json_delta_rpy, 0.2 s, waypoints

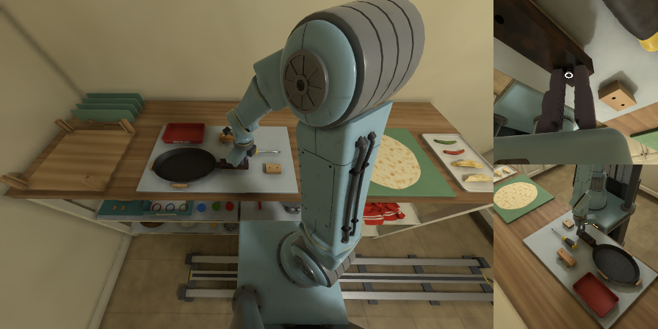R 381 199 72, 0 0 -100, 84 -55 0, 11. Camera 11 185 590, 55 0 -83, 1 -100 0

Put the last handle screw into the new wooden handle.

{"arm": {"position": {"x": -2.0, "y": 0.9, "z": -1.0}, "rotation": {"roll": 0.0, "pitch": 0.0, "yaw": 8.5}, "grip": 0.01}}
